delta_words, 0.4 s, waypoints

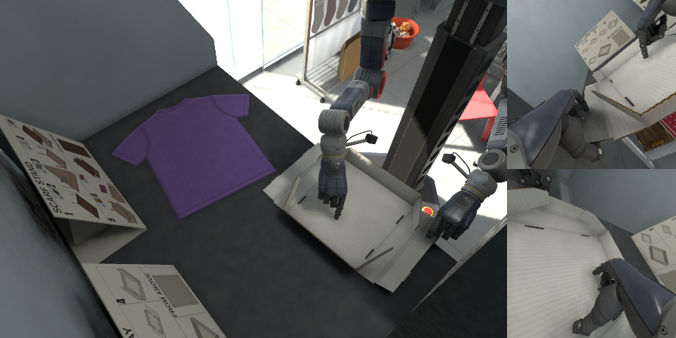R 195 964 566, 0 100 -2, 0 -2 -100, 69, tips 16 -12 122, 15 100 125, 6 44 75, -10 40 66, -21 39 59. L 440 958 451, -31 90 -30, 66 43 62, 30, tips 16 -16 107, 16 -78 107, 6 -44 74, -10 -40 66, -21 -39 60. Base. Camera 1738, -3 82 58, 100 4 0

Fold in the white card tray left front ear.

R right 1 down 9 away 3 tipaway 1 close 15t503503501i501492502m500500500l500500500 L left 13 up 36 away 12 cw 7 close 2t500498499i500500500m500500500r500500500l500500501
